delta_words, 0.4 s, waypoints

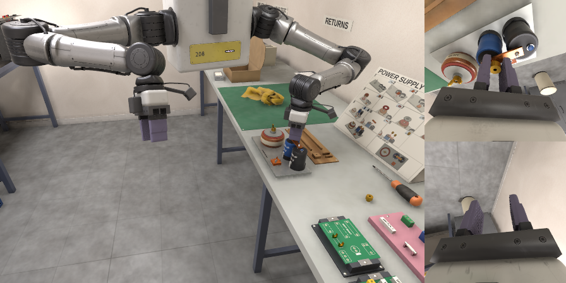R -139 320 552, 7 91 -40, 56 -37 -74, 46. L 291 466 811, -1 100 0, -40 0 -91, 18. Base. Camera 1429, 0 52 85, 100 0 0

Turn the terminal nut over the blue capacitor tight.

R right 0 L right 0 cw 55 close 18 B500500500
